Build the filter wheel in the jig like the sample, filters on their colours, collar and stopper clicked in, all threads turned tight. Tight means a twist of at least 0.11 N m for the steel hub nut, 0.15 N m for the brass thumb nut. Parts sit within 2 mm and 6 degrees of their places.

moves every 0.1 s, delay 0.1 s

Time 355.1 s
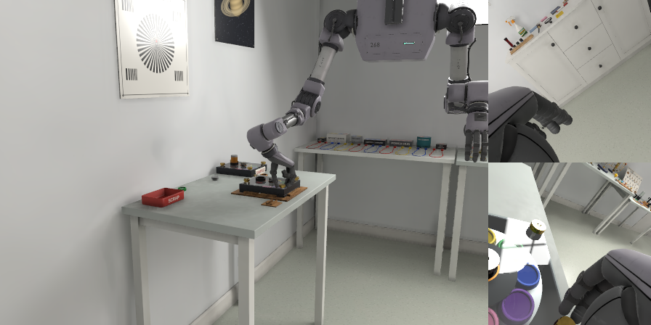C512 R537600632500600500592500540025t515527625i522567625m505567626r489540566l473537559e566524674 L682561569500600500543500590096t515512623i526395624m505393625r484394622l460398603e718523667

R499500501501499500500
R500500499
hold
hold
Rt500502500i500499500m500498500
Rt500506500i500496500m500494500
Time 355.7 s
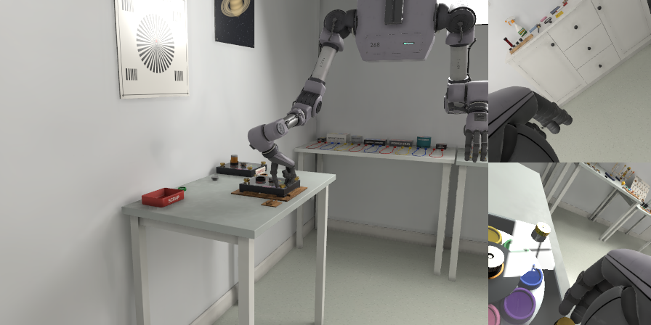C512 R537600632501600501591499542025t515527625i522566625m505567626r489540566l473537559e567524672 L681561569500600500543500590096t515512623i526395624m505393625r484394622l460398603e718523667

Ri500496500
Rt499500500i500495500m500494500
Ri500495500m500499499
Rt500500499i500495500
Rt501508498i500499499m500496498
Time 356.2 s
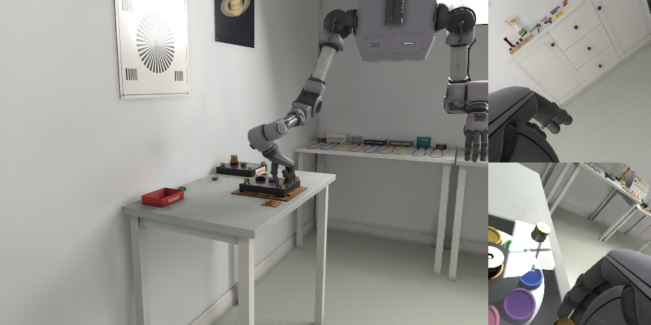C512 R537600632501600501591499542019t515528625i522560626m505563625r489540566l473537559e567524672 L681561569500600500543500590096t515512623i526395624m505393625r484394622l460398603e718523667

Rt502519495i500495498m500490497r500501498l500501498
R500500500500502501500t502523493i499492497m500488496r500500497l500500497
R500500500500521501500i499491497r500500497
R501501500500544501500m500488495r500500497l500500498
R500500501499556500500t502524491i499490496m500487494r500500497l500500498
R501500500499559500500t502526490i499488496m500486494r500500497l500500498
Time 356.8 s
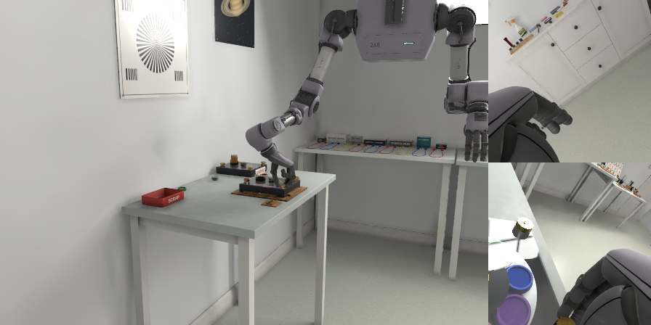C512 R537600632499600501599501512015t515531624i522560625m505562626r489540562l473538556e564524680 L681561569500600500543500590096t515512623i526395624m505393625r484394622l460398603e718523666

R500500500499559500500t503528489i499487495m500485493r500501497l500501498
R500500500498558500500r500501497l500501498
R500500500498559501500l500501498
R500500499499559501500r500501498l500501498
R500500499499558501500
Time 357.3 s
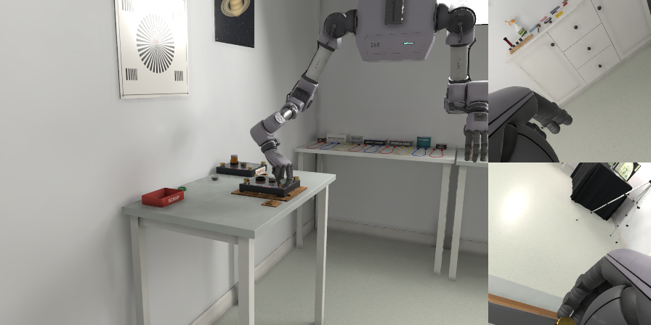C512 R537600632500600501559501419015t515531624i522560625m505562626r488541558l473539553e564520710 L681561569500600500543500590096t515512623i526395624m505393625r484394622l460398603e718523666

R500500500499556501500
R499500500499555501500
R499500500499554502500
R499500500499551502500
R499500500500551502500
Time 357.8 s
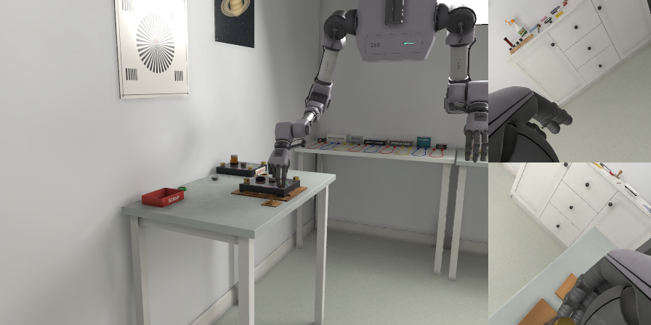C512 R537600632500600500462500408015t515531624i522560625m505562626r488542556l472539551e588524717 L682561569500600500543500590096t515512623i526395624m505393625r484394622l460398603e718523667

R499500500501552502500
R499500500501554502500
R499500500500557501500
R499500500500559501500
R499500501500559501500
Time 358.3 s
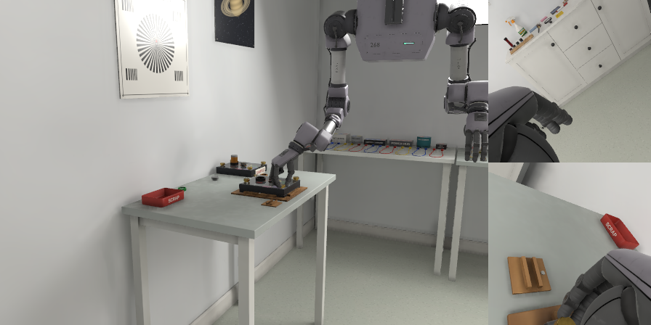C512 R537600631499600501402499479015t515531624i522560625m505562626r488542556l472539551e605529702 L682561569500600500543500590096t515512623i526395624m505393625r484394622l460398603e718523667

R499500502500558501500
R499500502500558500500
R499500502500559500500t509528489m500484492r500501499l500501499
R500500503501552500500
R500499501501531500500t514528489m500484493
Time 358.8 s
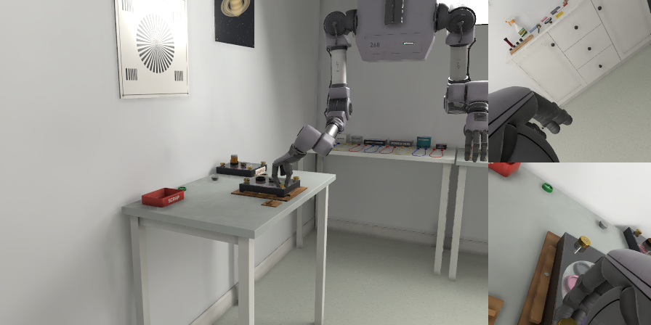C512 R536600632499600500435499576014t507532624i522560625m505562626r488542556l472540551e599530677 L681561569500600500543500590096t515512623i526395624m505393625r484394622l460398603e718523667

hold
Rt515528489i499486495m500487494
R500499500500501500500
hold
hold
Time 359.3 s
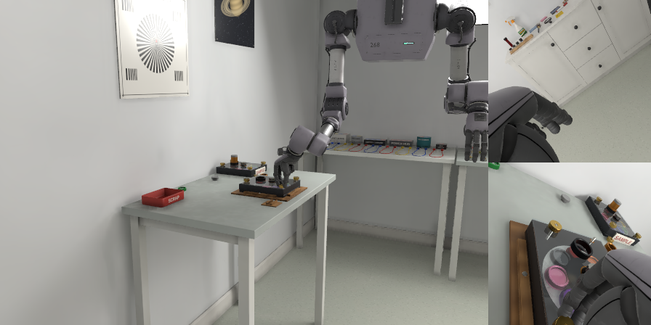C512 R536600632499600501458498591015t514531624i522561625m505560625r488543555l472540551e595530671 L681561569500600500543500590096t515512623i526395624m505393625r484394622l460398603e718523667

R500500500500499500500t505519494i499490497m500491497
R500500500500496500500t501505499i500498499m500498499
R500499500500492499500t499500500i500501500m500500499
R500499500500485499500t499500500m500500499
R500499500500468500500t500500499i500501500m500501500
